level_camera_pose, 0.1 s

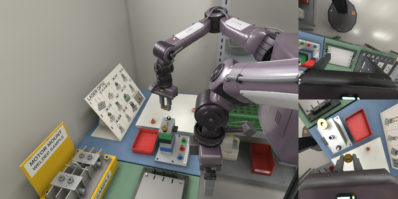R 26 591 802, 0 100 0, -78 0 62, 27. L 108 479 349, 0 100 0, -12 0 -99, 110. Base. Camera 782, -5 56 83, 100 9 0
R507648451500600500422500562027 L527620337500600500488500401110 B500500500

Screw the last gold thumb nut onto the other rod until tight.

R508646444500600500415500552000
